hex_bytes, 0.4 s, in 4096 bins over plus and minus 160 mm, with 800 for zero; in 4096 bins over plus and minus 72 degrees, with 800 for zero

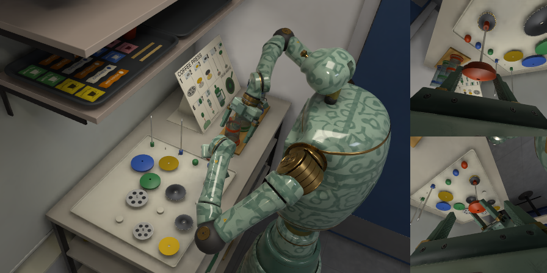R 170 908 1059, -36 87 -34, 69 1 -72, 110. L 96 976 1006, -6 75 66, -100 0 -9, 70. Base. Camera 1165, 4 66 75, 100 -6 0

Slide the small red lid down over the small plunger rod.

8008008008008008000009B38019F38008008006B7800800800
